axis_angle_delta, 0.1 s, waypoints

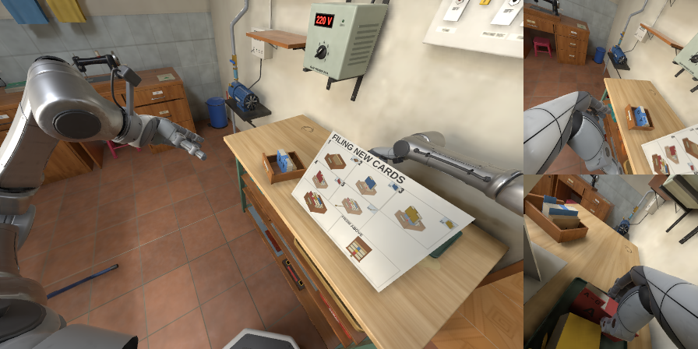R 788 -357 848, 0 0 -100, 85 52 0, 24, tips 15 31 133, 24 71 135, 6 72 135, -12 71 132. L 498 222 1120, 21 -75 -62, -80 -50 34, 104, tips 9 10 133, 25 -112 135, 6 -113 135, -11 -113 131. Base. Camera 137 12 1396, 71 11 -69, 15 -99 0

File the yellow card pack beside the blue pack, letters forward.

right position: 0.5 0.2 0.4; rotation: 0.00 0.02 -1.00 3.0; gripper: 1.0; thumb: 0.1 1.4 -0.4; index: -0.1 -0.9 -0.2; middle: 0.0 -0.5 -0.1; ring: 0.0 -0.3 -0.1
left position: -0.1 0.0 0.0; rotation: -0.02 -1.00 0.06 0.1
base: 0.0 0.0 0.0
